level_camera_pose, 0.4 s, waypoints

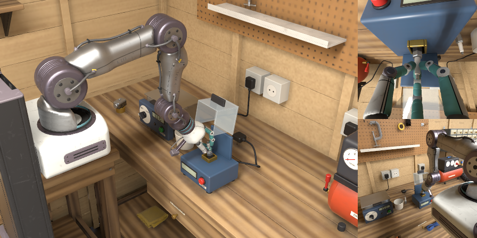R 90 769 1136, 54 77 32, -12 -31 94, 6, tips 0 -10 122, 9 5 122, -8 4 122. Camera 899, 0 51 86, 100 1 0
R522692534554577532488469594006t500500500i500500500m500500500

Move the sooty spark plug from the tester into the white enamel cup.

R514680530554577533488469594000t500512493i485491490m513493491
